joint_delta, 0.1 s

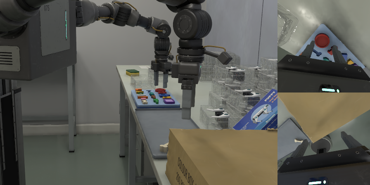R joints 110 22 -114 87 -74 19 154, 582 -206 204, 0 0 -100, 0 -100 0, 110. L joints 97 79 -120 61 -70 12 -58, 357 752 62, 0 0 -100, 76 -65 0, 59. Torso joints 688. Camera 656 -1138 452, -21 95 -22, 98 22 2

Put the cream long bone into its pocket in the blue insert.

L508520530623483444602461
